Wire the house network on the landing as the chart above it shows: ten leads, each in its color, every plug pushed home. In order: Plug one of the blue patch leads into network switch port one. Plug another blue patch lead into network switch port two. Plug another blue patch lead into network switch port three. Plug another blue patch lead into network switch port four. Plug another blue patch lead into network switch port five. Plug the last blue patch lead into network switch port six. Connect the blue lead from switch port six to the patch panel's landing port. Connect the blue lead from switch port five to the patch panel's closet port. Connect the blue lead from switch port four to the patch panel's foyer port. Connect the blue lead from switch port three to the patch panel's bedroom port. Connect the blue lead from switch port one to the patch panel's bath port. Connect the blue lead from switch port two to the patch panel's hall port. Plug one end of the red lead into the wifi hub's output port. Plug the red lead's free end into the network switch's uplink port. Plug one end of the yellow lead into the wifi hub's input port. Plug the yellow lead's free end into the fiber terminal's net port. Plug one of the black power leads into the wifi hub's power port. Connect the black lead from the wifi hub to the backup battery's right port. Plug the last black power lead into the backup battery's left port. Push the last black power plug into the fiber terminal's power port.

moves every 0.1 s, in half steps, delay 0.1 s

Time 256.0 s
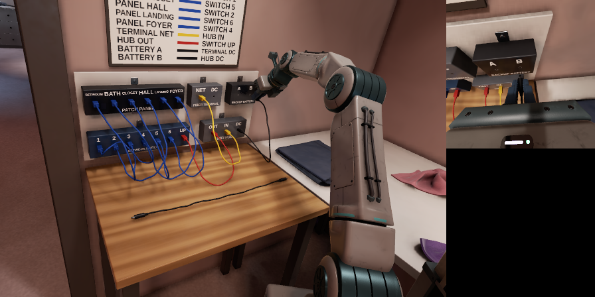C527 R541577520465571562587499550011e572534396

R499494508
R497494509
R494498511
R492500510
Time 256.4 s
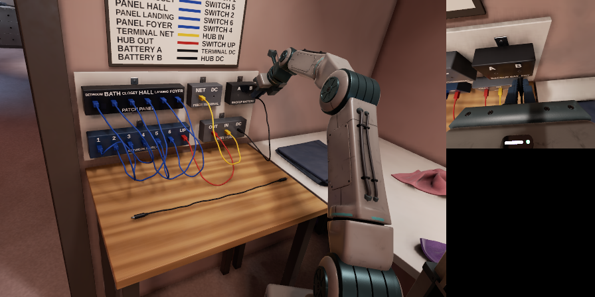C527 R540576522465571561587500550011e571536399

R494500511
R494500511
R494500511
R494500511
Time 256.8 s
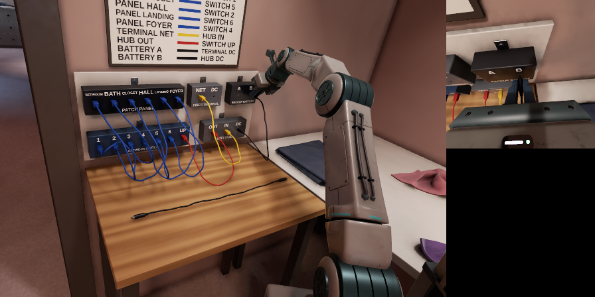C527 R539576524465571561587500550011e570539401

R494498513
R490498516
R490498518
R489500521
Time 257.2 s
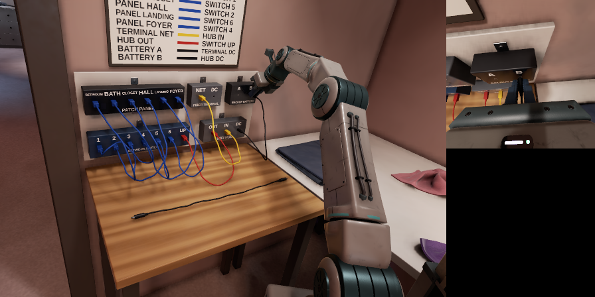C527 R538576525466573560587500550011e569541403

R488500523
R499502502500500500500
R499500502504500501500
hold
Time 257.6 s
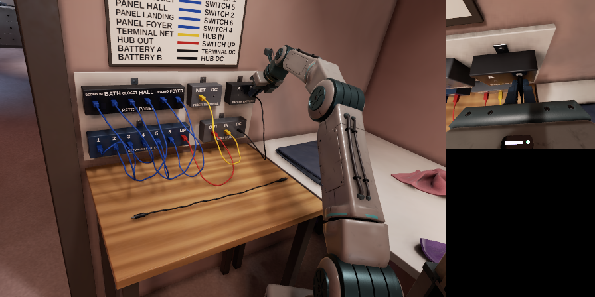C527 R538576526466573559587500550011e568543404

hold
hold
hold
R498498499502500501500
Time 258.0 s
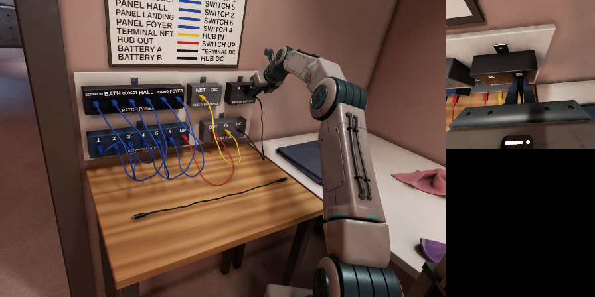C527 R538576526466572560587500550011e568542403

hold
hold
R501498498
R501498498502500501513
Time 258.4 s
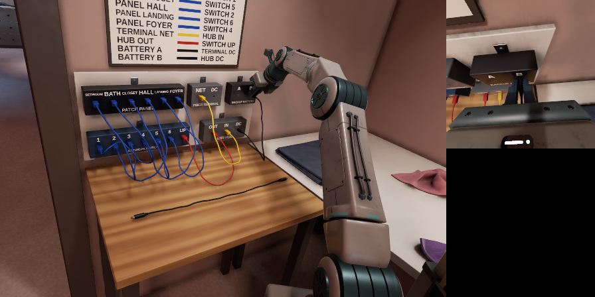C527 R538576526466572561587499550011e569541403

hold
R501498498500500500500
R500500500
R501498498
